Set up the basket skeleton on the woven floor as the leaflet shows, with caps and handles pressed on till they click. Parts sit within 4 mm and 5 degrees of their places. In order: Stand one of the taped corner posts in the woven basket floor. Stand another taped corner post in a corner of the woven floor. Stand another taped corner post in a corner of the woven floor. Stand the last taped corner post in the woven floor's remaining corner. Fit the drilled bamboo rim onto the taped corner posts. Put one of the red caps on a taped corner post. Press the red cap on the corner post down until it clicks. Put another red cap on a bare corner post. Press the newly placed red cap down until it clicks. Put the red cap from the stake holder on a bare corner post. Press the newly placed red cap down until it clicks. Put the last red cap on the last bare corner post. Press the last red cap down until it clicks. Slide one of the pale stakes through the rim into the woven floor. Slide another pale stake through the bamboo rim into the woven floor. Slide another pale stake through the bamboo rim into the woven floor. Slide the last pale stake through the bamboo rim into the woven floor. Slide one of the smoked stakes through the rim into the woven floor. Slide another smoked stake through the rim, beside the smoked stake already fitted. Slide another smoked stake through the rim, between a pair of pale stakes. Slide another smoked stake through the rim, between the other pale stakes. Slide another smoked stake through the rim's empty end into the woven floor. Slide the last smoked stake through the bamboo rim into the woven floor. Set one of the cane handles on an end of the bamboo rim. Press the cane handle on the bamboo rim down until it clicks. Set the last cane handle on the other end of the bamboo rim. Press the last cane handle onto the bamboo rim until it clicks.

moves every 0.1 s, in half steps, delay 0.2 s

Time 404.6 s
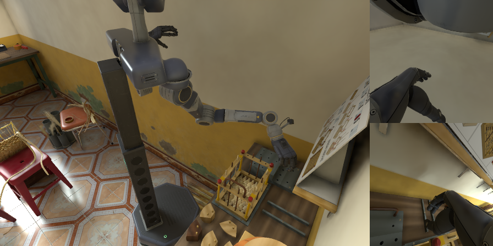C538 R615700419512598484540481411022t515528625i523565625m506565625r490540566l479539560e522659468 L477597574582545536443573538096t515512623i521394624m504394625r487393622l472396602e428667561

R559530519493468497500
R557530518493468497500
R554530518496470498500
R549528514496474498500
R540524510496478498500
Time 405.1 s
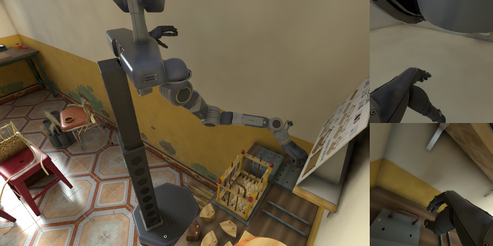C538 R633709425517597483566476429022t515528625i523565625m506565625r490540566l479539560e529657462 L477597573582545536443573538096t515512623i521394624m504394625r487393622l472396602e428667561

R522512505499486498500
R506502498
hold
hold
hold
